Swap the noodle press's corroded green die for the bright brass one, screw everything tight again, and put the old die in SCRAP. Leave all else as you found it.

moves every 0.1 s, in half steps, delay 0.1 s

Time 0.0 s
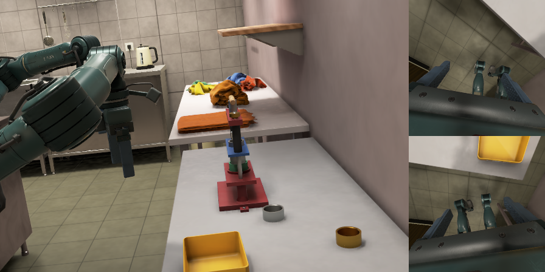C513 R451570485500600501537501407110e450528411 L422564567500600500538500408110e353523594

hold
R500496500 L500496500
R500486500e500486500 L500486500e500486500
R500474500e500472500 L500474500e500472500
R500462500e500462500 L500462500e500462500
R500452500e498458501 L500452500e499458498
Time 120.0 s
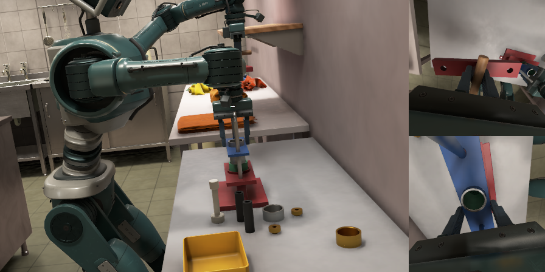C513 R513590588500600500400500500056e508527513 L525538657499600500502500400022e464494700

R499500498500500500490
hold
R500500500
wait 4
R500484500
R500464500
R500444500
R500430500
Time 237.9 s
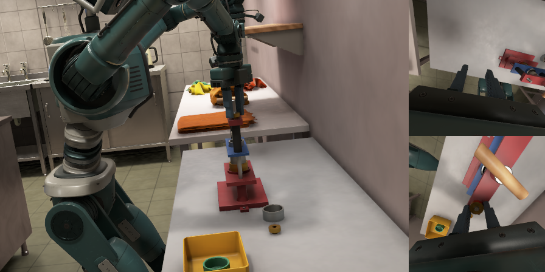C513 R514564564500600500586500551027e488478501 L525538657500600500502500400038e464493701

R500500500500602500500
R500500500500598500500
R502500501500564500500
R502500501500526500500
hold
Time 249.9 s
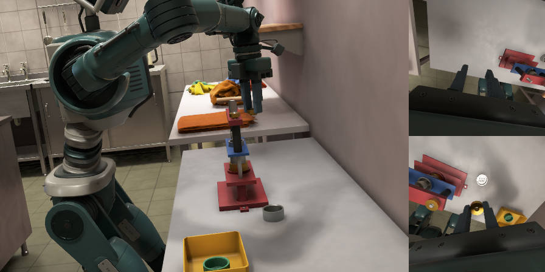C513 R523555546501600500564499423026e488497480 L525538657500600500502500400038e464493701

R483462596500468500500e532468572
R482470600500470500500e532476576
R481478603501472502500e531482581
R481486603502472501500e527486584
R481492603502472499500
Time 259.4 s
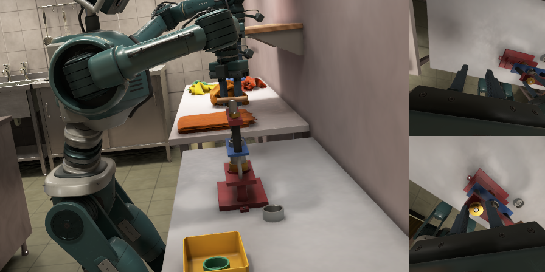C513 R514563600500600500579500439036e506507525 L525538657500600499502499400038e464493701

R500500500
hold
hold
R501500498498510499500
R501500498498548499500e497486503
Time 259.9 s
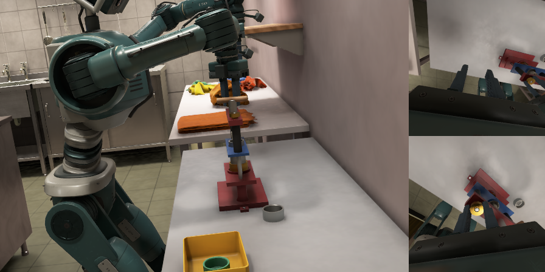C513 R513563600500600500578500437026e506507526 L525538657500600499502499400038e464493701

R501500498499588498500
R501500498499606498500
R501500498499612498500
R501500498499612498500e493476504
R502500499499612498500
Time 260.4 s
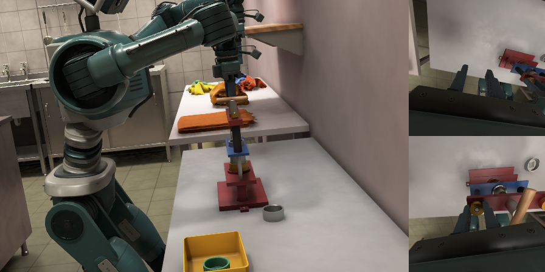C513 R513563600500600500496500400026e505503526 L525538657500600499502499400038e464493701

R502500499499612498500
R502500499499610498500
R502500499499610498500e490472507
R502500499498610499500
R502500499497612497500
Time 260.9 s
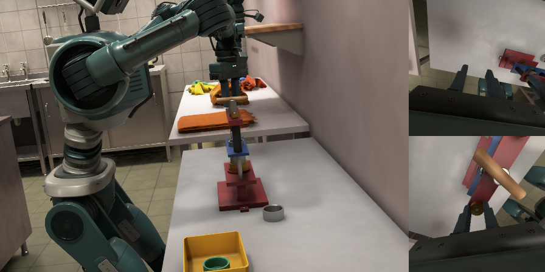C513 R513563600499600501412500452026e503497527 L525538657500600500502500400038e464494701

R502500499497612497500
R504500499498610499500
R504500499499610498500
R504500499499612496500e483464513
R504500499498612499500
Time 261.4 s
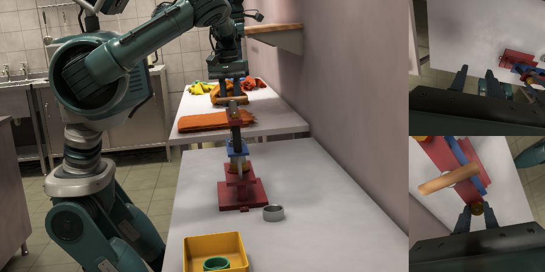C513 R513563600500600501414499552026e500490528 L525538657500600499502499400038e464493701

R504500499498610499500
R506500498497610497500
R506500498497612497500
R506500498497612497500e475464522
R506500498497610497500
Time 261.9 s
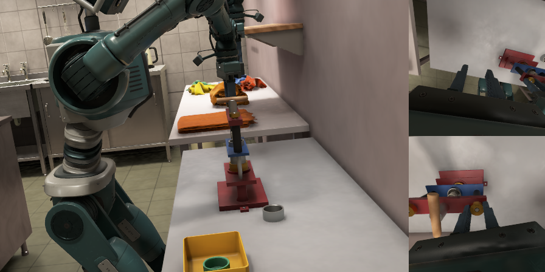C513 R513563600499600501501499600026e495482532 L525538657500600500502499400038e464493701

R505500496497610497500
R505500496498612499500
R505500496498612499500
R505500496498610499500
R505500496498610499500
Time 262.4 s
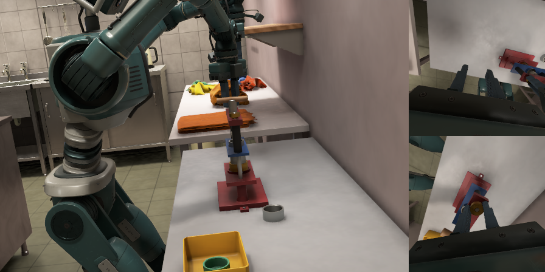C513 R513563601500600501586499550026e488475538 L525538657500600499502499400038e464493701

R505500495498612499500
R505500495498604499500
R505500495498564499500
R505500495498524499500
hold
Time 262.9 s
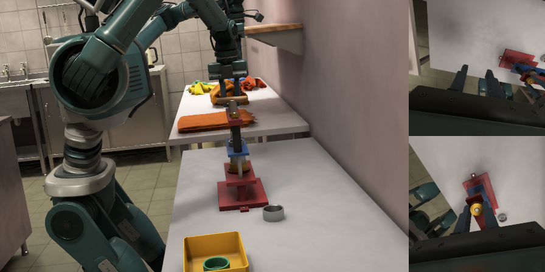C513 R513563601500600501598500482026e482470543 L525538658500600499502499400038e464493701

hold
R505500495498498501510
hold
hold
R500500500498500499500
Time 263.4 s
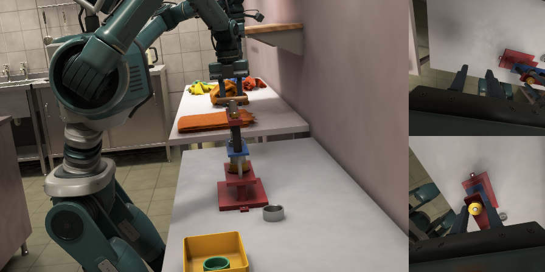C513 R514563600500600501598500482036e483470543 L525538657500600500502500400038e464493701

R498500501498492499500
R498500501498454501500
R500500500501412502500
R502500499501392502500
R500500500501390502500
